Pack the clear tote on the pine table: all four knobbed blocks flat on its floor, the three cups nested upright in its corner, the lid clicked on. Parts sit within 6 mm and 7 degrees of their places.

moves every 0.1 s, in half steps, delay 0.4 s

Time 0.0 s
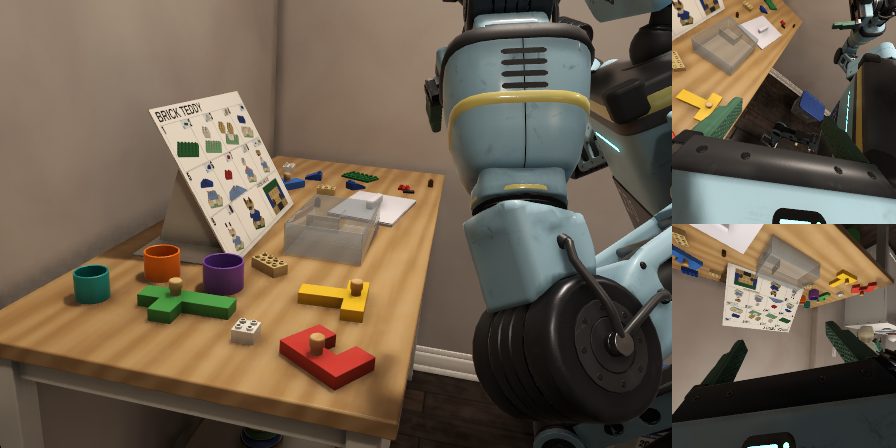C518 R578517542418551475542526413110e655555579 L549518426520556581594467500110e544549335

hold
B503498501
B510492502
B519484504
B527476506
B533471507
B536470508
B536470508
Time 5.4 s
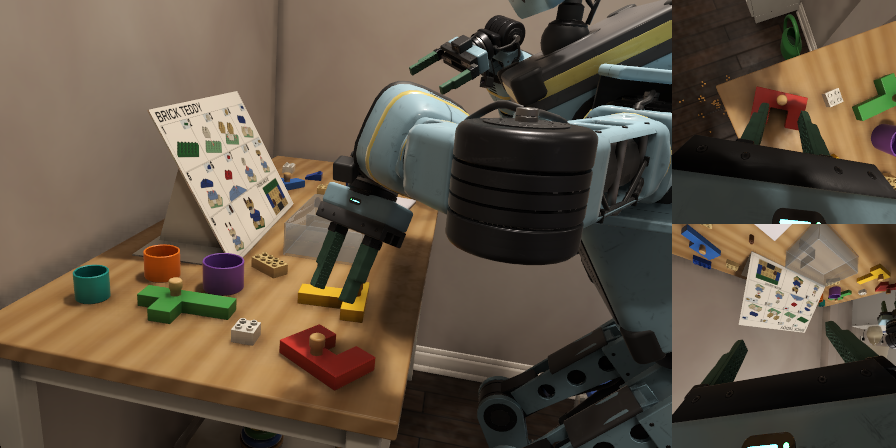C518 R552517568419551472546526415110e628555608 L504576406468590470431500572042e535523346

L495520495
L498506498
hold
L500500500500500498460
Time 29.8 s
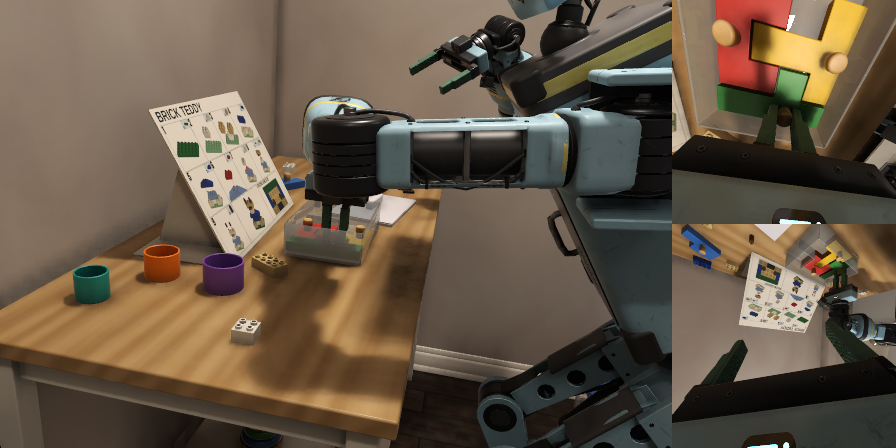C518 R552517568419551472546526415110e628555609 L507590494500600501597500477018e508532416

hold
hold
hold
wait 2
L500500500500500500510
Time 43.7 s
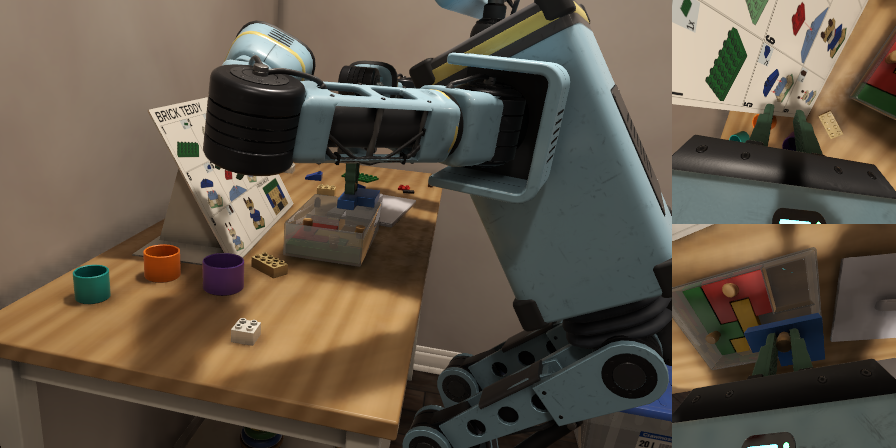C518 R513575529500600498524502597019e544532599 L459556483461589525591540501028e481520393

hold
R500518500
R500536500
R501540502
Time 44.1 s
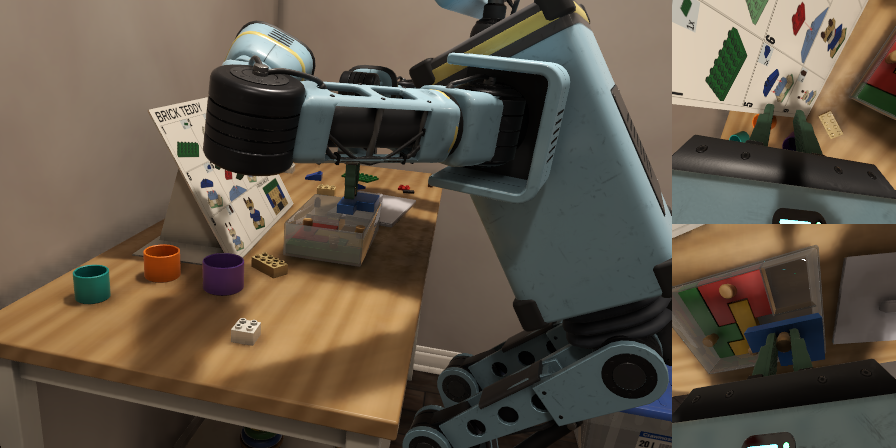C518 R513577529500600498524502597019e544533599 L459556483461589525591540501028e481520393

R503532505
R502518504
hold
hold
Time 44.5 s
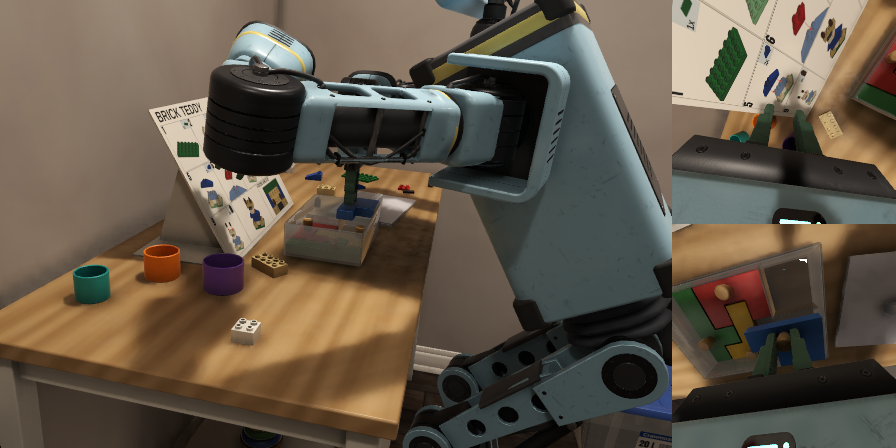C518 R513581529500600498524502597019e545535599 L459556483461589525591540501028e481520393

hold
R500502500
R500506500
R500510500
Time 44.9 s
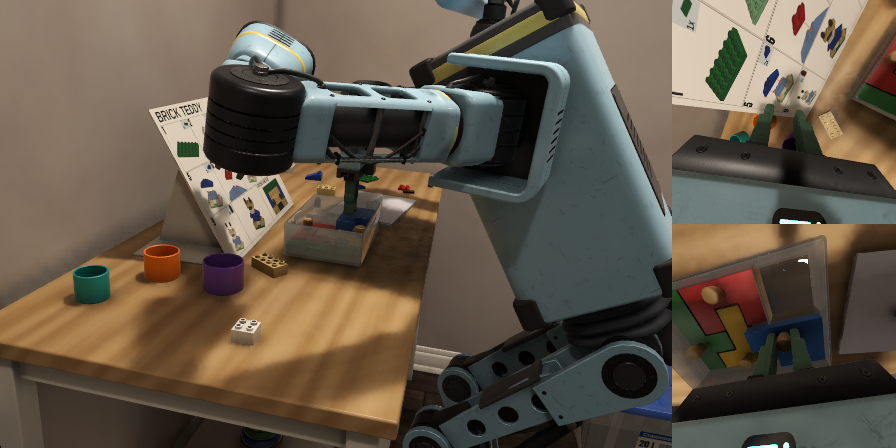C518 R514586530500600498524502597019e546538600 L459556483461589525591540501028e481520393

R500510500500498500500
R500510500
R500510500
R500510500
R501512502
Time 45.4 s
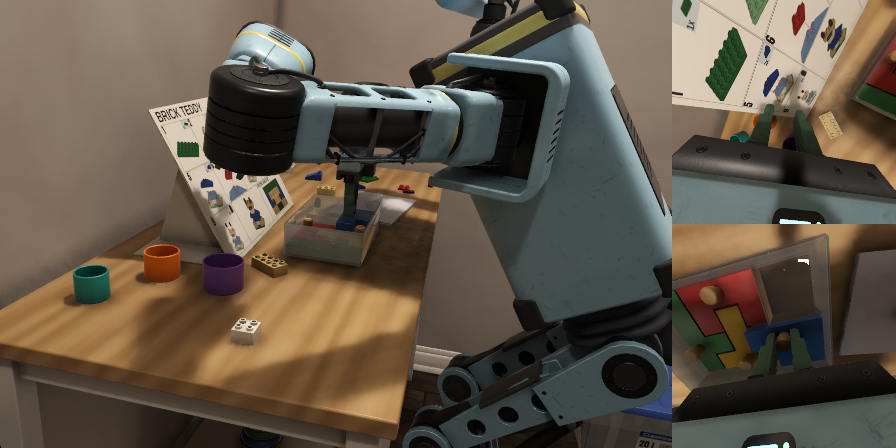C518 R514587530500600498524502597019e546539600 L459556483461589525591540501028e481520393

R501512502
R500510500
R500508500
hold
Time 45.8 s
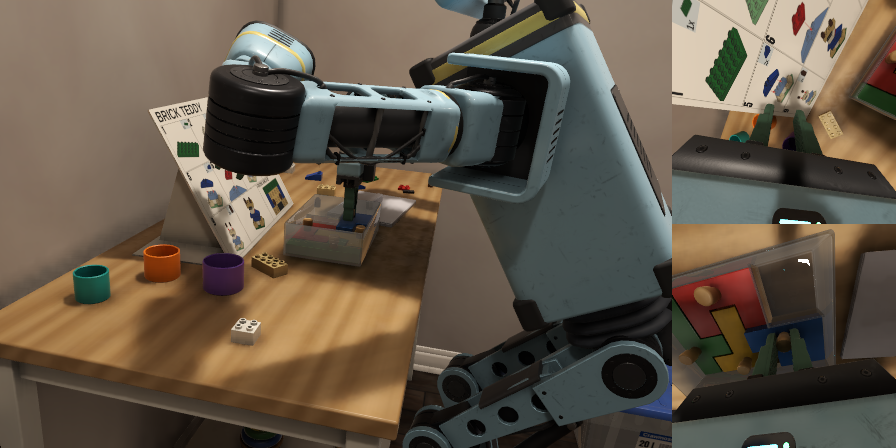C518 R513590530500600499523502597019e546540599 L459556483461589525591540501028e481520393

hold
hold
hold
hold
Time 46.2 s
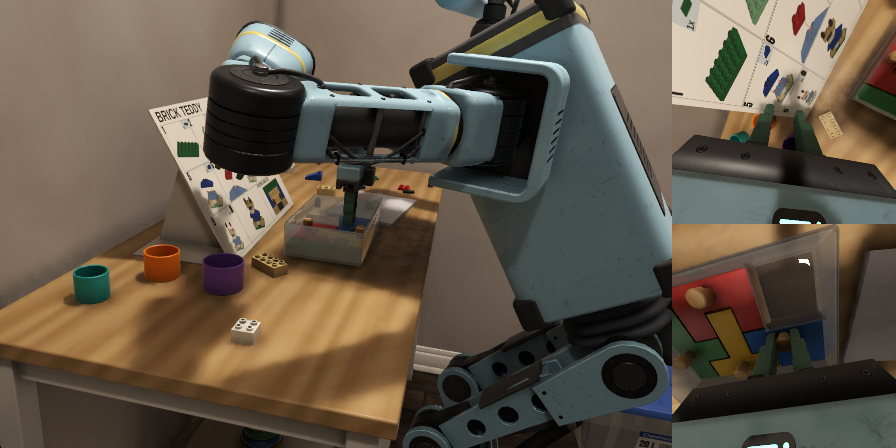C518 R514592530500600499523501597019e547541600 L459556483461589525591540501028e481520393

hold
hold
hold
R500500500500500500510
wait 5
R500478500 L502518477496494491491
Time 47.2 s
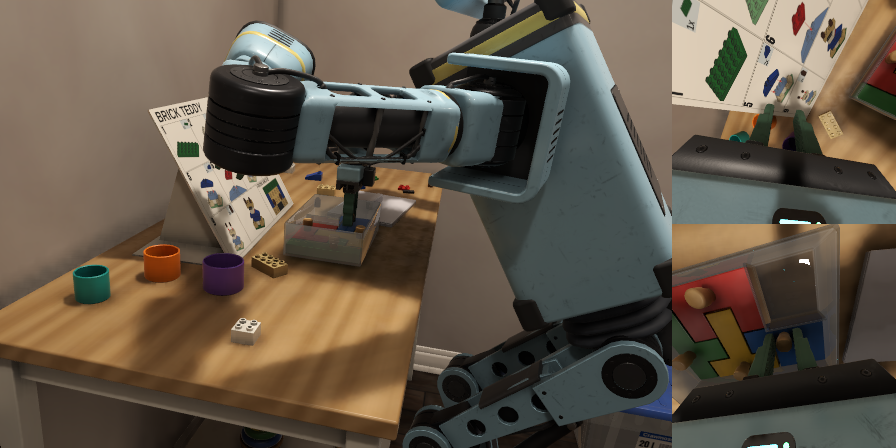C518 R514592530500600498523502597029e547541600 L459556483461589525591540501028e481520393

R500452500500502500500 L503538452489488483500
R502426508498506501500 L505560424482478469500
R506412522495514504500 L510576406478468455500
R512420548490536512500 L511576408479468452500
R516436570486556520500 L511568421484474459500
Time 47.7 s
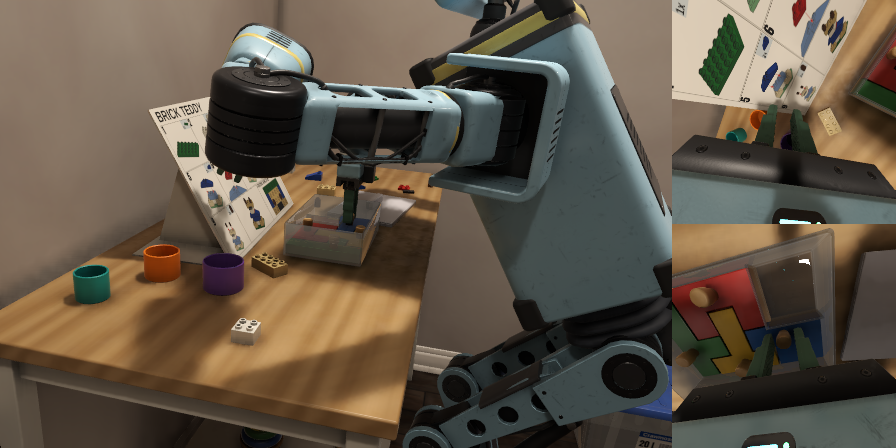C518 R514589530500600498523502597029e547540600 L459559480464591521593536503019e481521392

R515452582486566527500 L508552447492484475500
R516462583489568528500 L503538470497492488500
R517468585492568529500 L500520487
R516468588494566529500 L500506496
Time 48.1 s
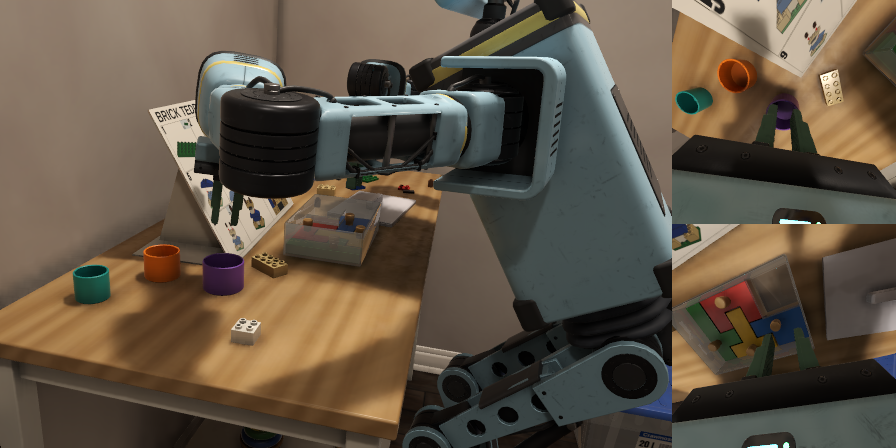C518 R515571537492599494541509591029e550532606 L461574461492600503598507520019e486524386

R516468583500558527500 L500500500
R517472576502548521500
R513478558502528513500
R508486539502512504500
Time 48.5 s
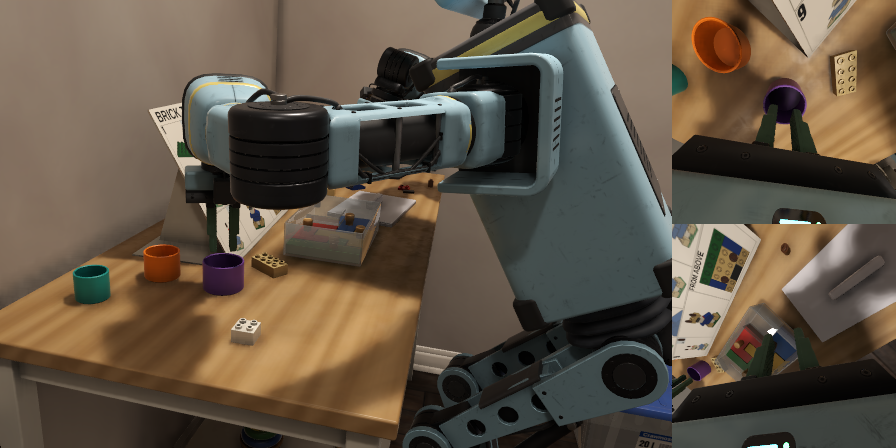C518 R519563556468595497576528558029e570530621 L462581455500600500597499525019e489527383

R503492519
R501498506
hold
hold
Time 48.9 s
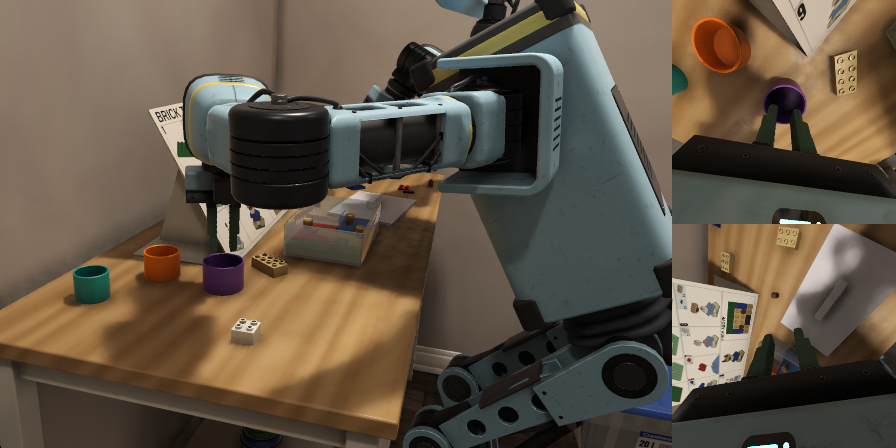C518 R522557571456589508586539534029e586528628 L462581455500600500597500525019e489527383

L501522502
L501542502
L501548502
L500538500500500500522
L500522500
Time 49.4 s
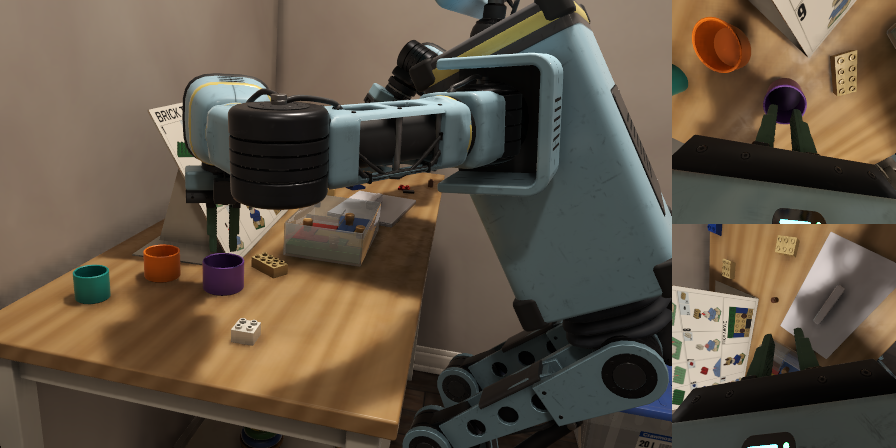C518 R523557572456589509586539533029e588528629 L462581455500600500597500525019e489527383

hold
hold
hold
hold
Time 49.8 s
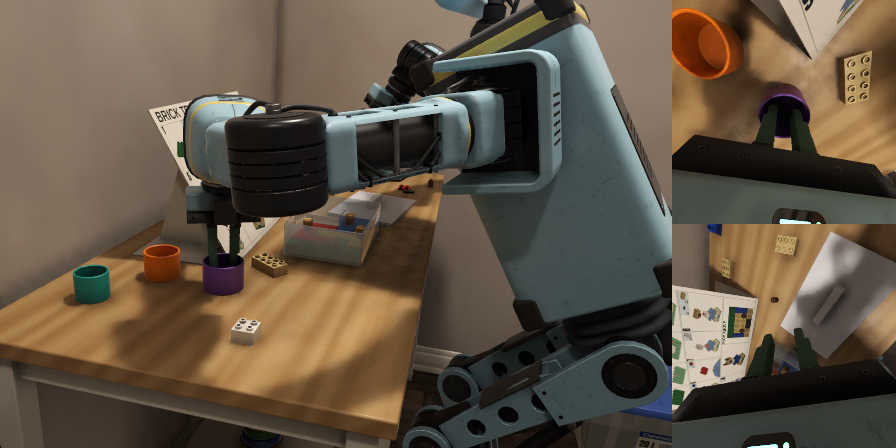C518 R523557572456590509586539534029e588528629 L462590456500600500597500525024e488529383

L500474500e501488497
L502444504e498478501
L511418522500498500500e488474512
L522410545500494500500
L537430575500492500500
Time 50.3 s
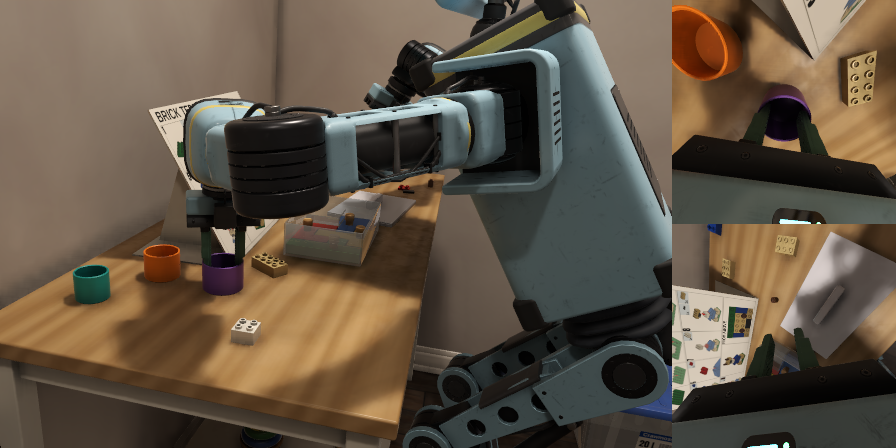C518 R523557572456590509586539534029e588528629 L462591456500600500597500525038e488529383

L550464598500490500500
L556486610500488500500
L558496614499486498500e448494612
Re503492501 L558498614500486500500e456492619
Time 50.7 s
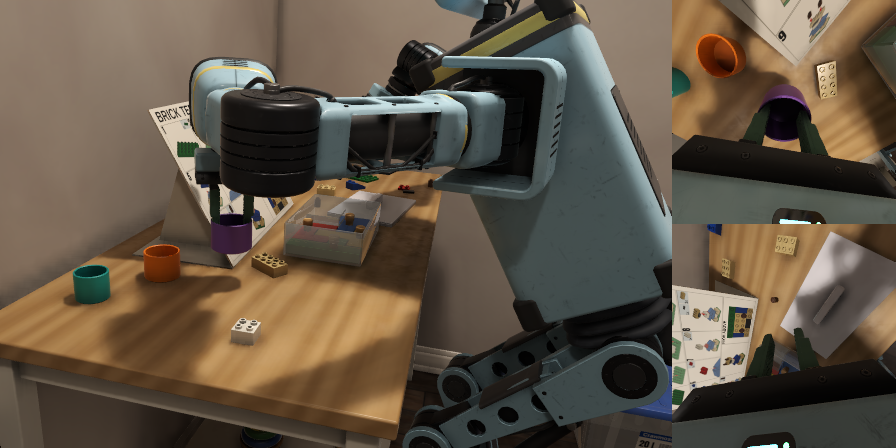C518 R523557572456590509586538534029e588528629 L464575460500600500596500527038e486524386

L558498614500486500500e466496621
L558498614500486500500e476496628
L558500614500486500500e486498625
L557500612502488499500e498496623
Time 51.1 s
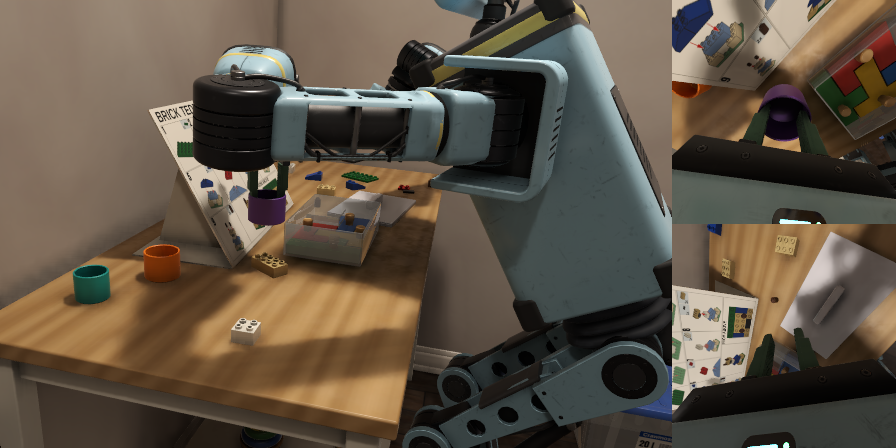C518 R523557572456590509586538534029e587528629 L477570487500600500593500537038e474523406

L556500611502488499500
L552502602500490500500
L546504589501492502500
L533506566
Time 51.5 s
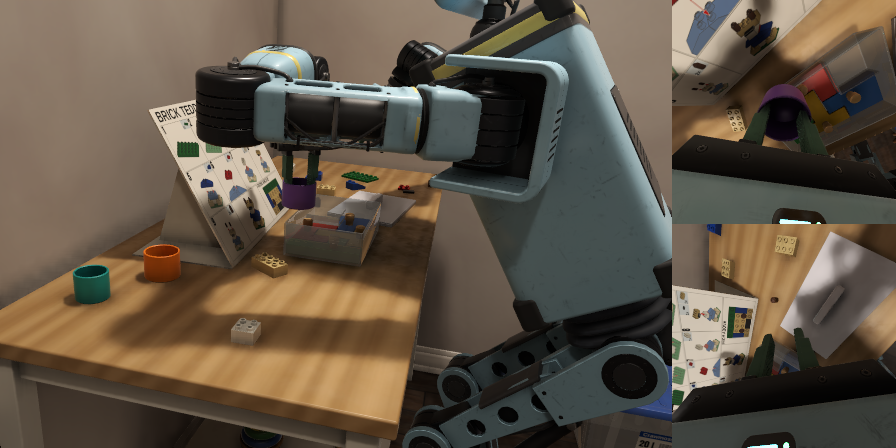C518 R523557572456590509586538534029e588527629 L490570512500600499589500546038e468522434

L520510541
L510508520502500499500
hold
hold
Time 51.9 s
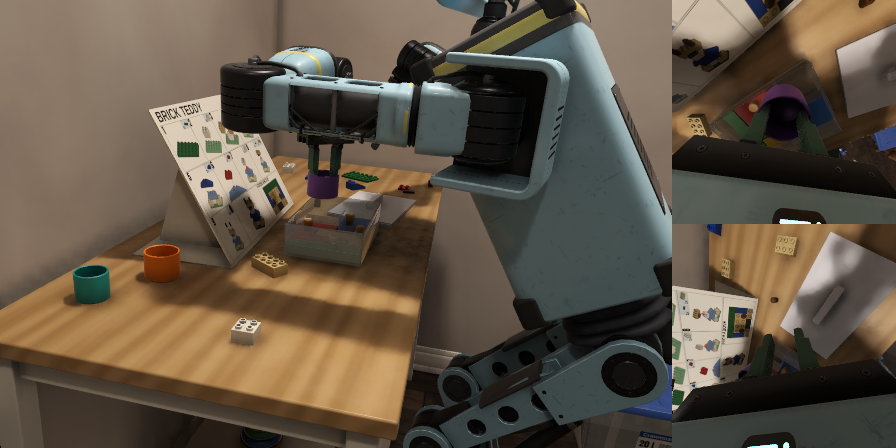C518 R523557572456590509586538534029e588526629 L501570533499600499585501552038e472522459

hold
L499520503
L500540504
L499544503
L500536500
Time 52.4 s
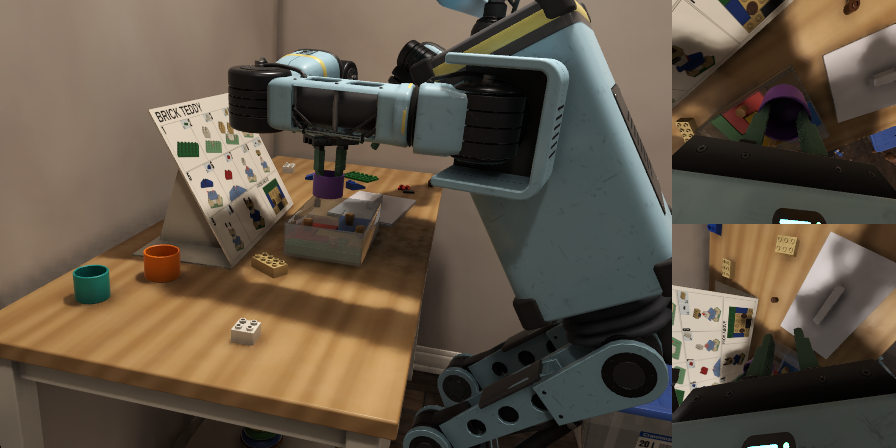C518 R523557572456590509586539534029e588526629 L503572536500600500585500553038e473523465

L500522500
hold
hold
hold
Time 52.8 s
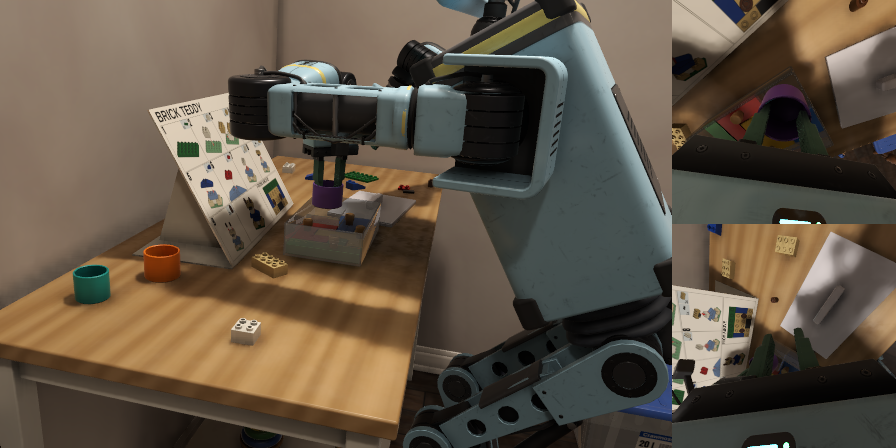C518 R523557572456590509586539534029e588526629 L503577537500600500585500553038e474526465

L500502500
L499506498
L499510498
L500510500
L500510500
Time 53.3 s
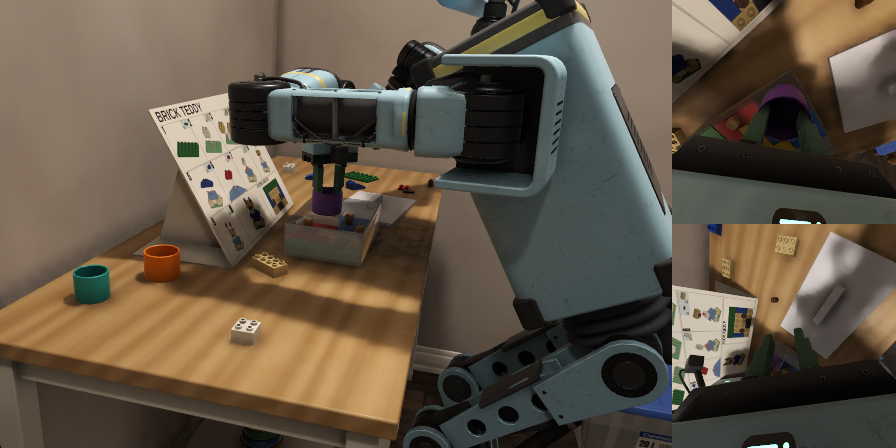C518 R523557572456590509586539534029e588526629 L503581537500600500585500553038e474528465

L500510500
L500510500
L500510500
L500510500
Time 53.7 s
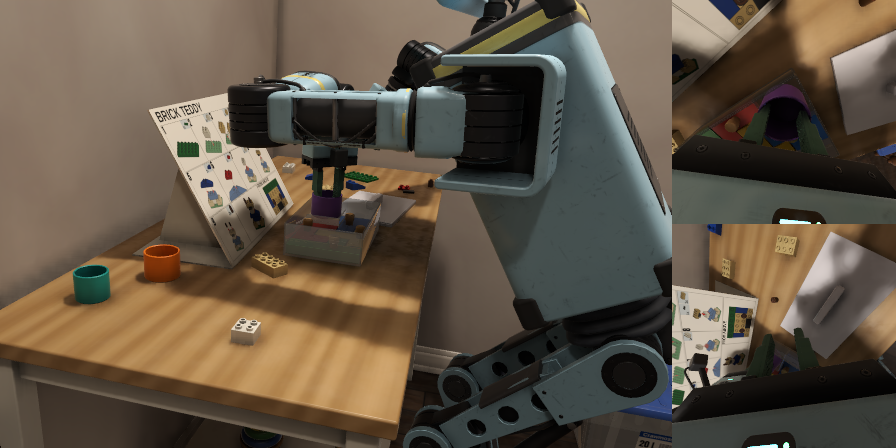C518 R523557572456590509586539534029e588526629 L502583537500600500585500553038e474529465

L500510500
L500510500
L500510500
L500510500
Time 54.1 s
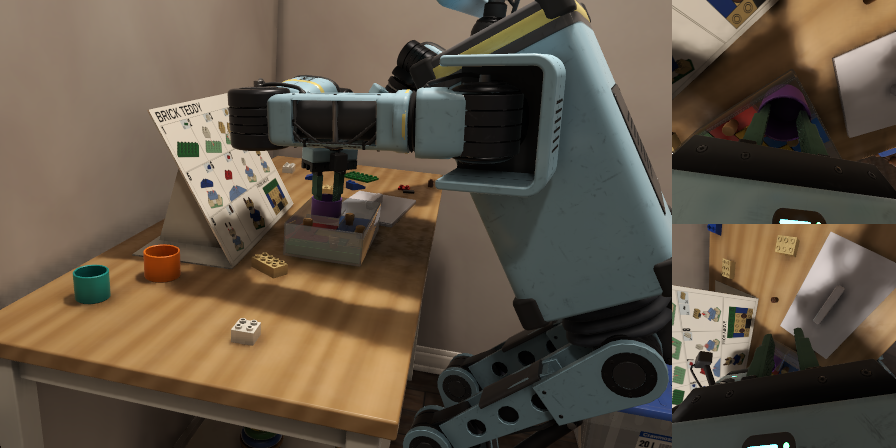C518 R523557572456590509586539534029e588526629 L502585537500600500585500553038e474530465

L500510500
L500510500
L500510500
L500508500
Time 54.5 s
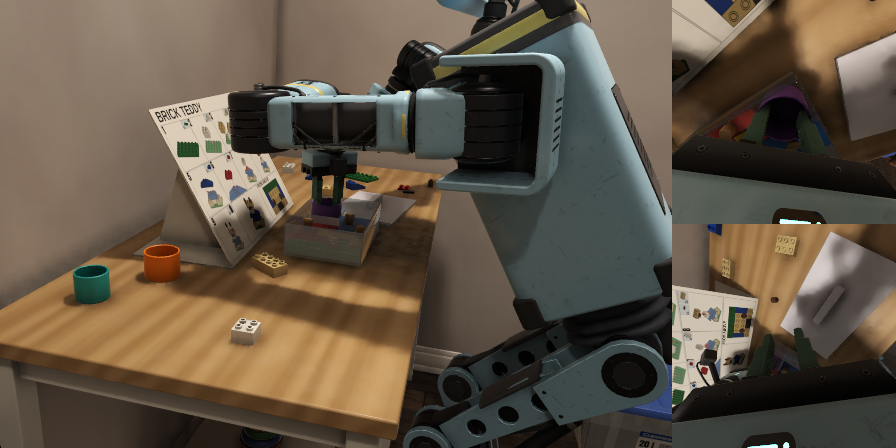C518 R523557572456590509586539534029e588526629 L502588537500600500585500553038e474531465

hold
L500500500
hold
hold
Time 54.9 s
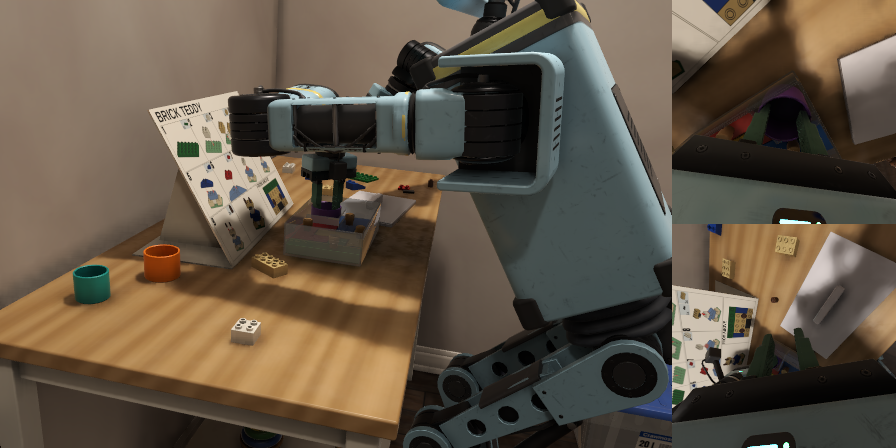C518 R523557572456590509586539534029e588526629 L502590537500600500585500553038e474533465

hold
hold
hold
L500500500500500500490
hold
L500500500500500500495
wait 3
L500474500
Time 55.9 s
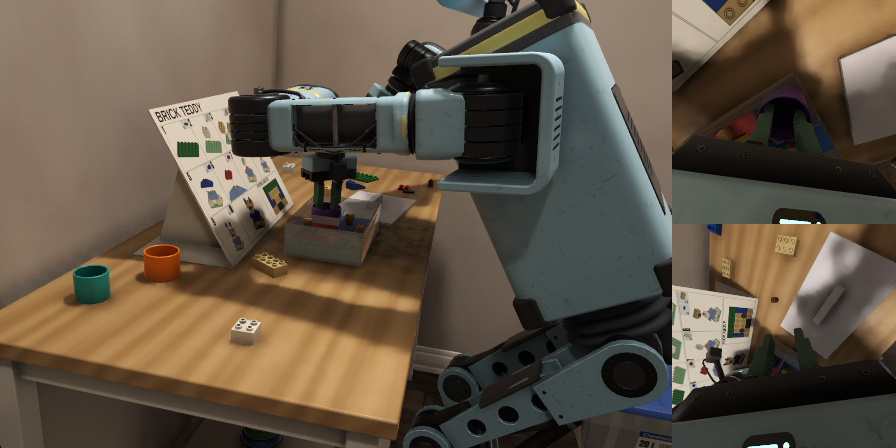C518 R523557572456590509586539534029e588526629 L502590537500600500585500553028e474533465

L498448496500498500500
L488436470502490504500
L474440437507480510484
L461454410512462516500
L453472396517446521500
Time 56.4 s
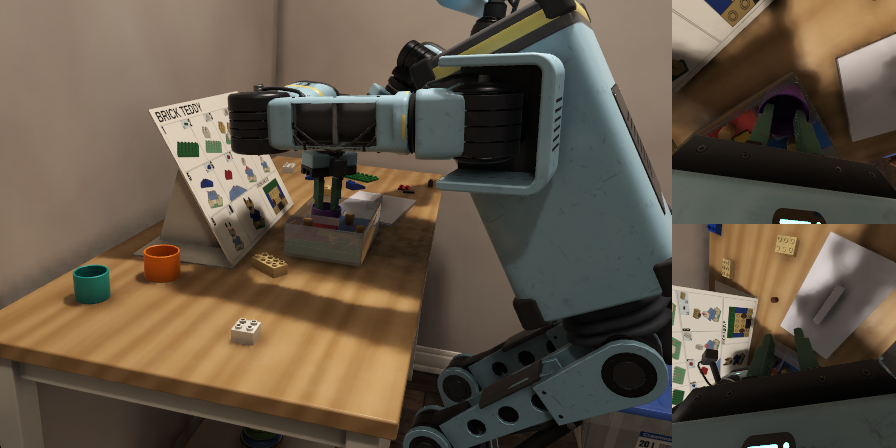C518 R522557572456590509586539534029e588527629 L502588537500600500585500553029e474532465

L451480390520436519500
L451482390525430515500e501492366
L454484391527426509500e514496364
L454486393526426503500e527502364
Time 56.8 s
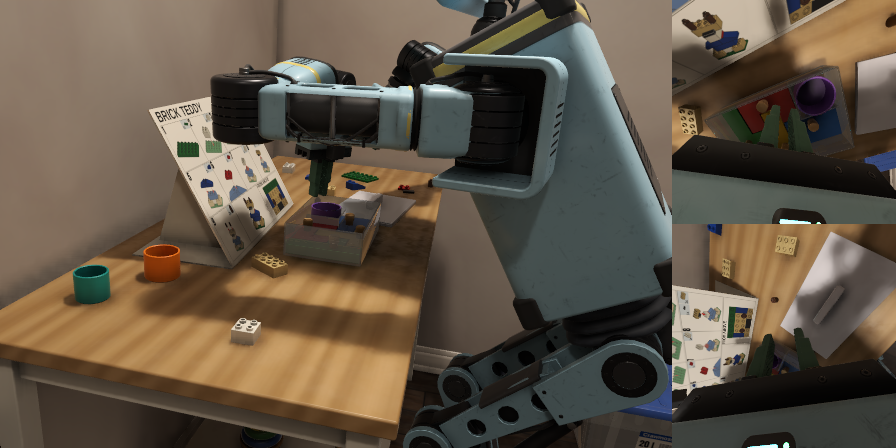C518 R523557572456589509586539534029e588526629 L496575522490599506571503570013e470525452

L452488397522424496500e538504368
L446490399522422489500e550502375
L437494404520422486500e557500381
L431500409517422480500
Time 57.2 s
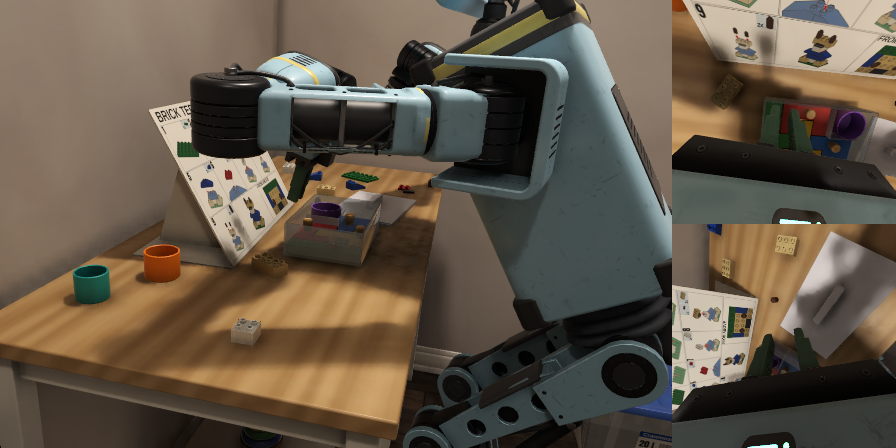C518 R523557572456590509586539534029e588527629 L486571498474595515525492596013e470523422

L419508421513422476500
L408516436506422472500
L397526459501424470500
L392534479495428471500
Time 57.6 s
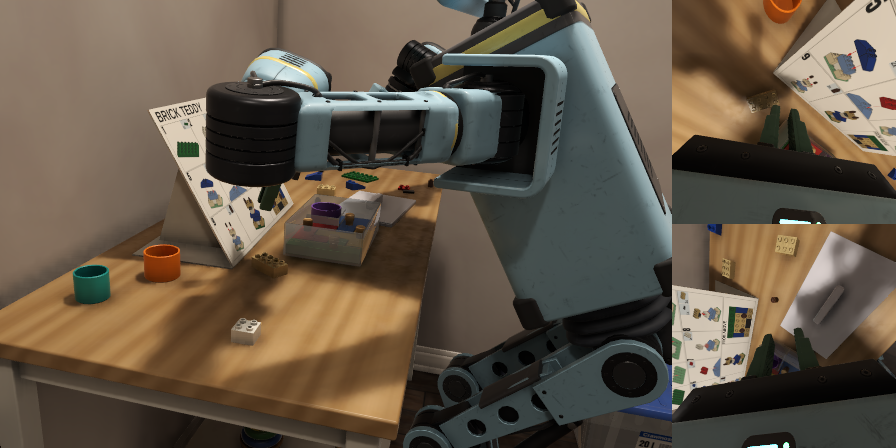C518 R523557572456590509586539534029e588526629 L473569476473595515467476591013e481524394

L402538490492440475500e460508560
L416536497492452479500e466508557
L441532498494470487500e476510543
L465528501496488495500e486508527
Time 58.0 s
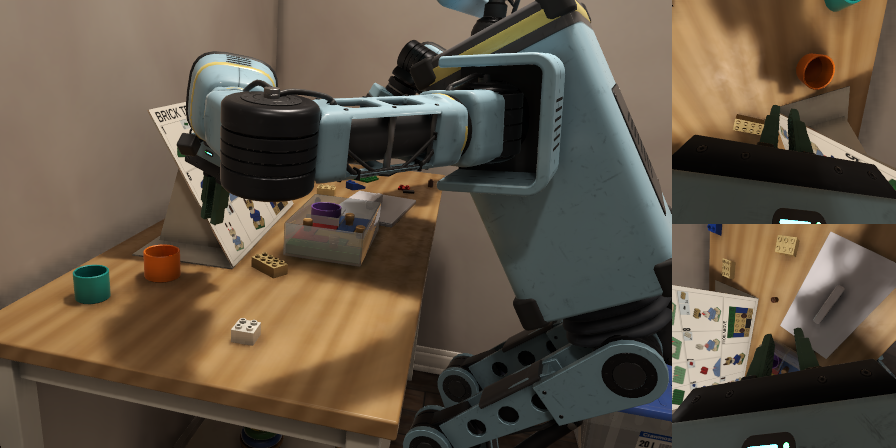C518 R523557572456589509586539534029e588526629 L452573464488599508418486555013e486525386

L483516502497496499500
hold
hold
hold
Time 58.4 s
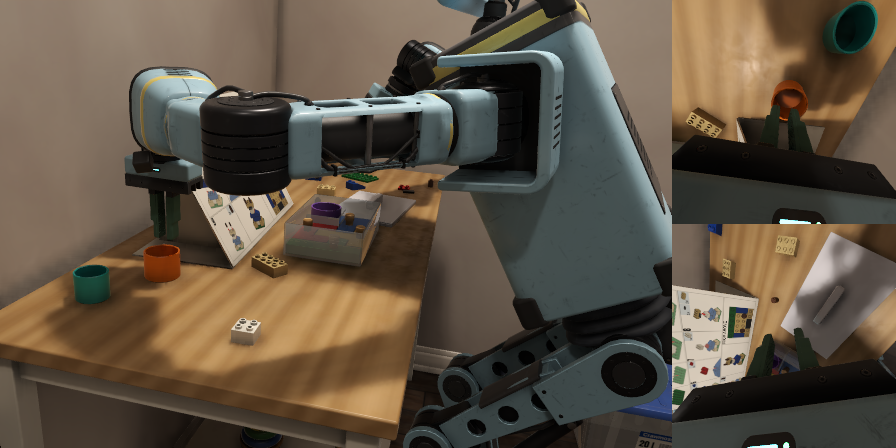C518 R522557572456590509586539534029e588526629 L436581463501600501404501527013e479528397

L501522502501502502500
L501542502
L503546501
L501536502501502502519
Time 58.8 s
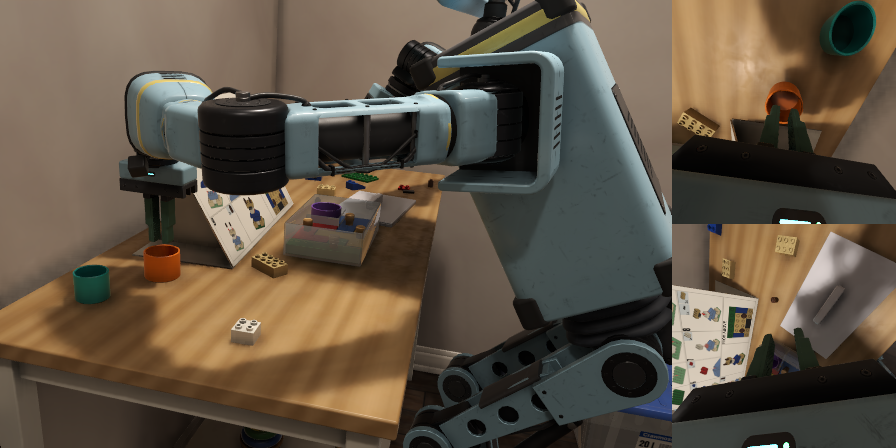C518 R523557572456590509586539534029e588526629 L435582463501600500404501526013e478528399

L500522500
hold
hold
hold
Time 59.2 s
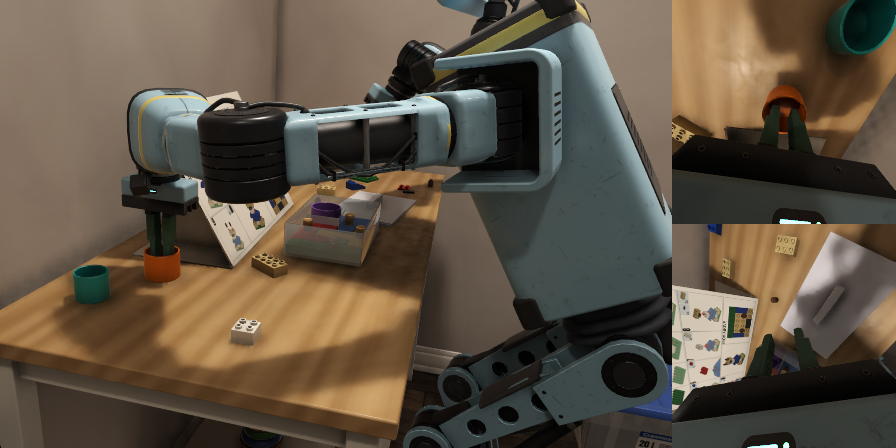C518 R523557572456590509586539534029e588526629 L435589464500600501404500527013e478531399

hold
hold
hold
hold
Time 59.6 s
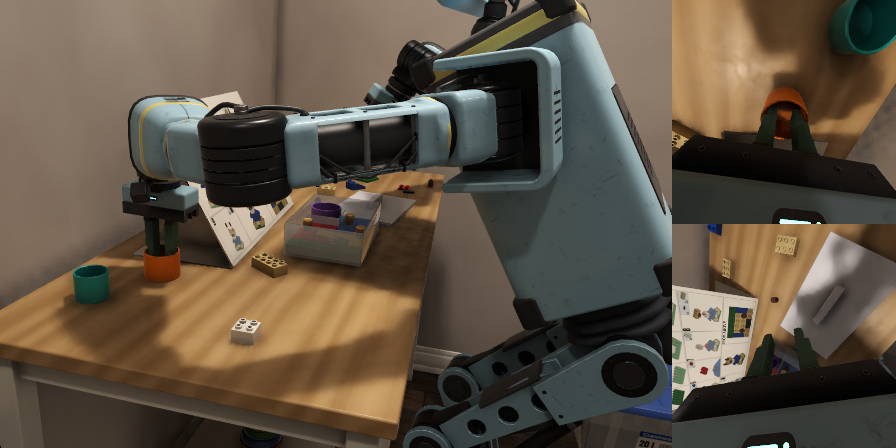C518 R523557572456590509586539534029e588526629 L435592464500600501404500528027e478532399

hold
L500472500
L507444501
L543430501500504500500
L583430502500512500500
L605436504500518500500
L613446513500522500500e515478475
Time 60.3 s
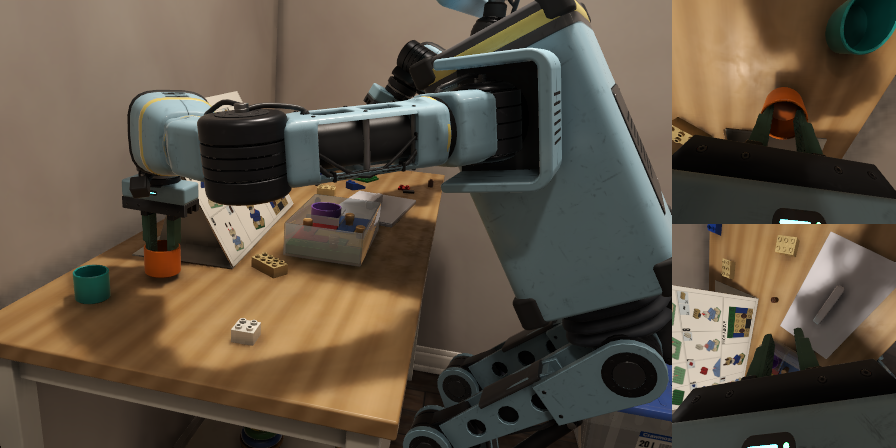C518 R522557572456590509586539534029e588526629 L435588464500600501404499528029e478531399

L611460539499526498500e496480502
L605472564499528498500
L592484588499528498500
L581490603499530498500
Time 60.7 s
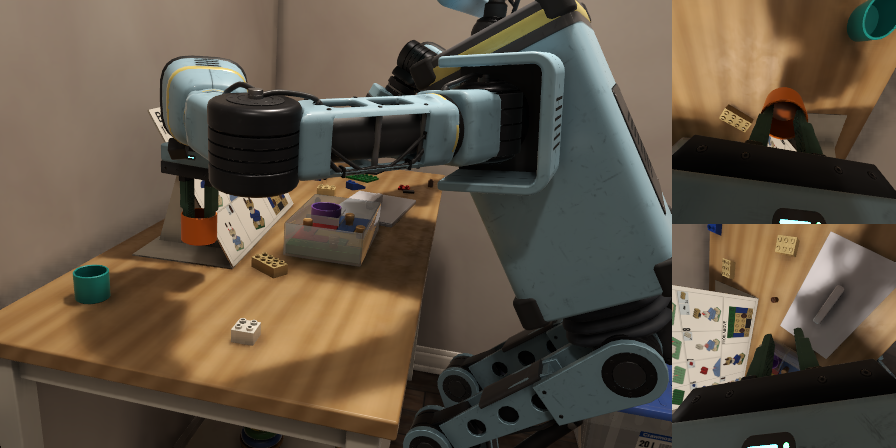C518 R523557572456590509586539534029e588526629 L453573464499600501407499537029e481526393

L572498612499532498500
L565502615500530500500e464494622
L559506616502530499500
L555506618502530499500
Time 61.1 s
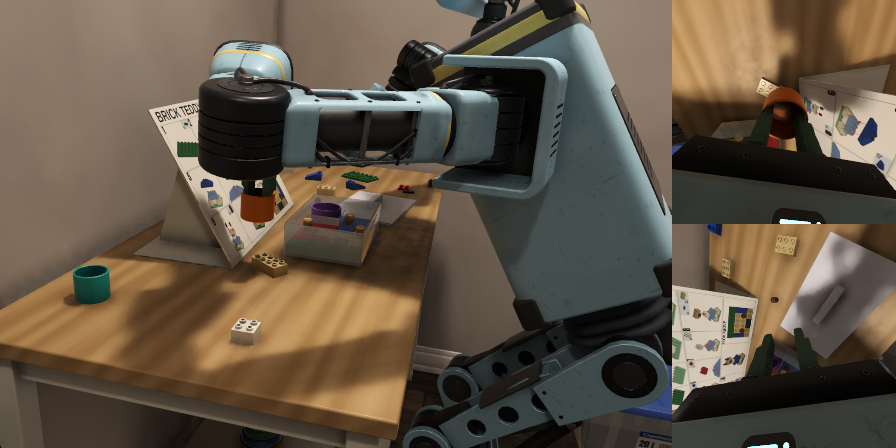C518 R523557572456590509586539534029e588527629 L475568480499600501417499556029e477524400

L554510619500526500500
L553508617500524500500
L548510608502522499500
L543512593503516501500
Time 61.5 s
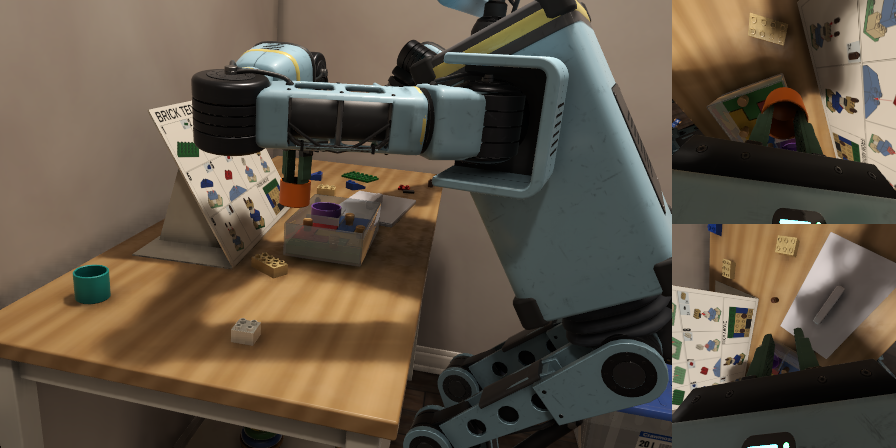C518 R522557572456590509586539534029e588526629 L487568501499600500430499571029e469523427

L531514567501510502500
L519514544
L508508521502502499500
L501502506
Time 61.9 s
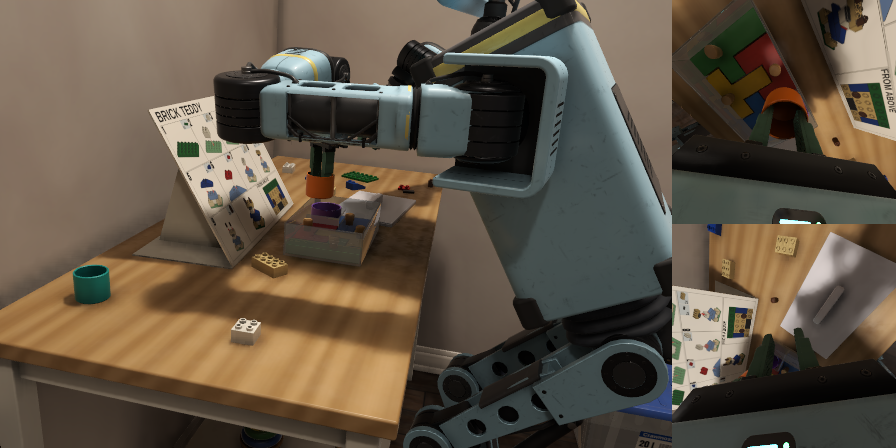C518 R523557572456590509586538534029e588526629 L500570529500600500446500584029e470525455

hold
hold
L497512499
L495524498e498504496
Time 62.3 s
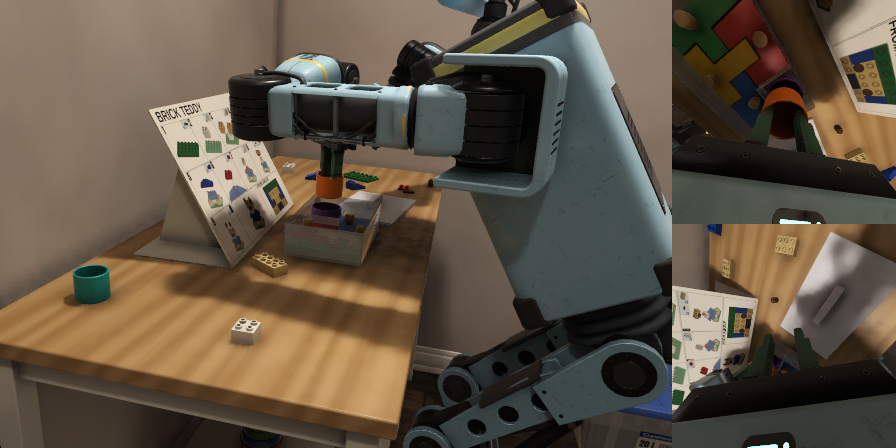C518 R523557572456590509586539534029e588526629 L503573537499600500449499586029e474526466

L495524498
L497518499
L500510500499500498500
hold
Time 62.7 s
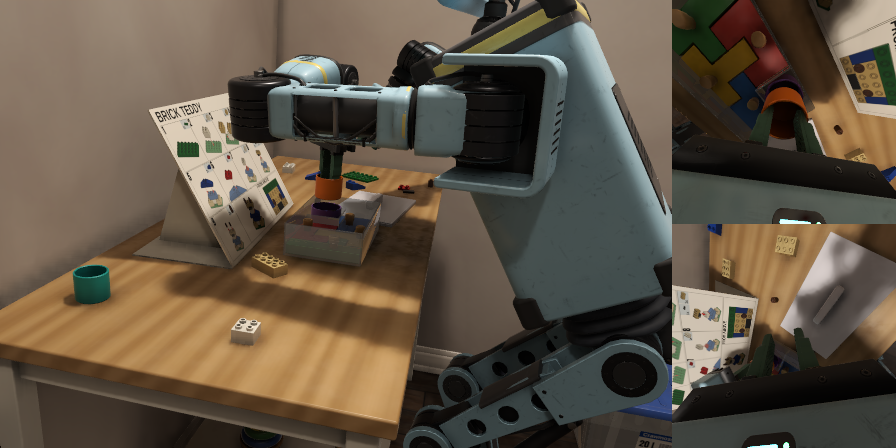C518 R523557572456590509586539534029e588526629 L503574537499600501449499586029e474526466

L500500500500500500500
hold
hold
L500504500
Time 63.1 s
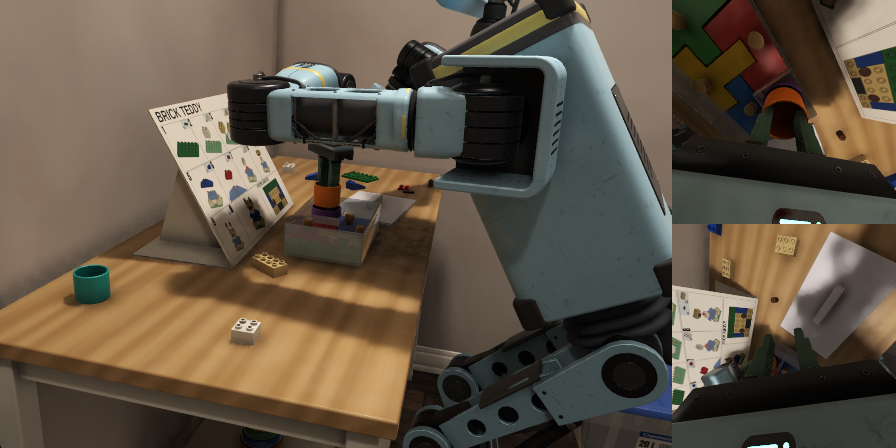C518 R523557572456590509586539534029e588527629 L502578537500600500449500586029e473528465

L502510499
L502512499
L500510500
L500510500
L500512500
L500512500
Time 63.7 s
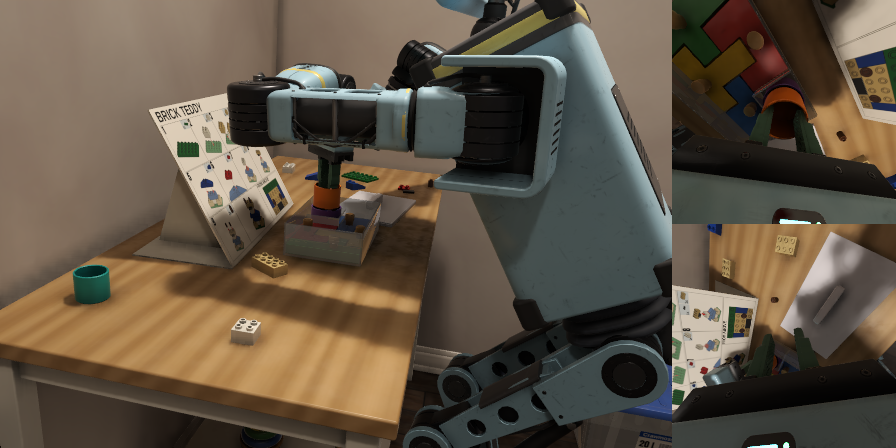C518 R523557572456590509586539534029e588527629 L502578537500600500449500586029e473528465

L500510500
L500510500
L500510500
L500512500
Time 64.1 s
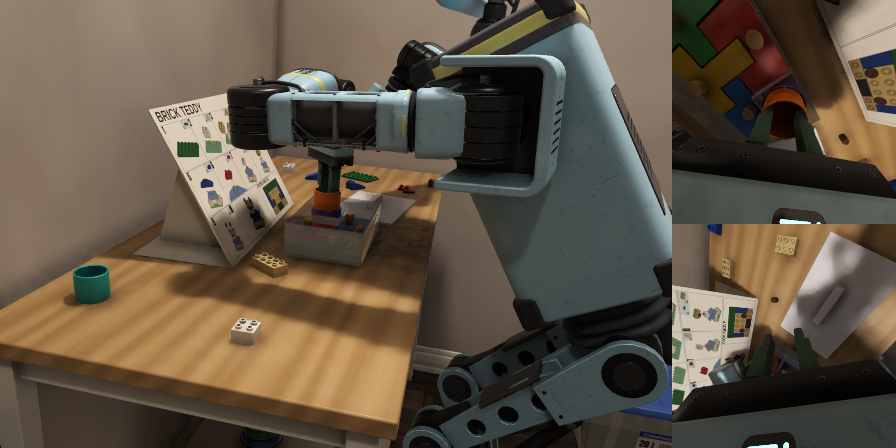C518 R523557572456590509586539534029e588527629 L503581537500600500449500586029e474530465

L500512500
L500510500
L500510500
L500512500
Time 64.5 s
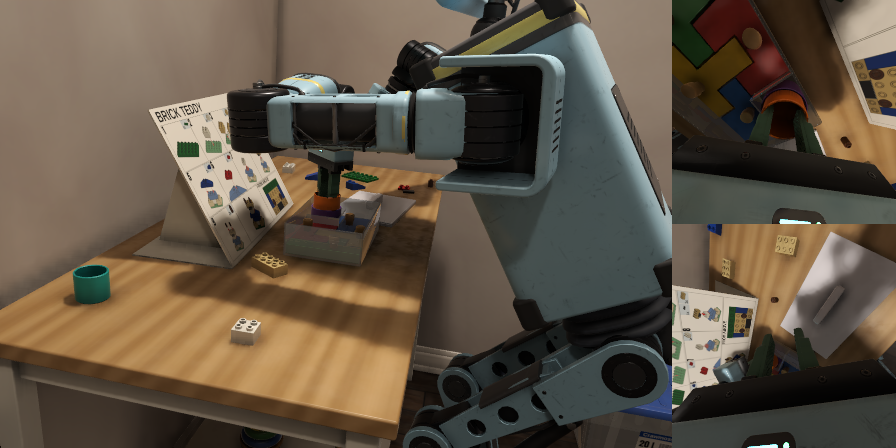C518 R523557572456590509586539534029e588527629 L503584537500600500449500586029e474531465

L500512500
L500510500
L500510500
L500510500
